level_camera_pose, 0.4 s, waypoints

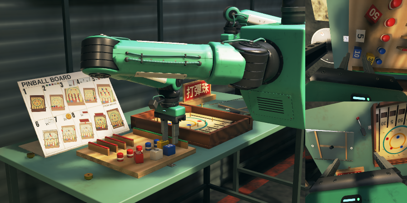R 357 270 1926, 0 100 1, -67 1 -74, 110. L 50 466 1379, 0 100 0, -65 0 76, 40. Base. Camera 519, -1 23 97, 100 2 0
R589567732500600501433501426110 L513617595500600500435500576040 B500500500

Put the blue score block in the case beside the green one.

L511623595500600500435500576040
